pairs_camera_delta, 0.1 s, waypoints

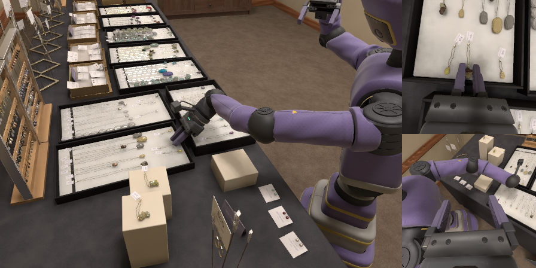R 306 -301 752, -45 83 -33, -86 -30 42, 68. L -80 19 883, -69 69 24, -36 -61 71, 13. Camera 614, 4 -77 -64

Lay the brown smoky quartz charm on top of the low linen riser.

R: position x=+0 y=+0 z=+0 rotation rx=+0.1 ry=-0.1 rz=+0.0 | L: position x=+0 y=+0 z=+0 rotation rx=+0.1 ry=-0.7 rz=+0.2 grip=-12
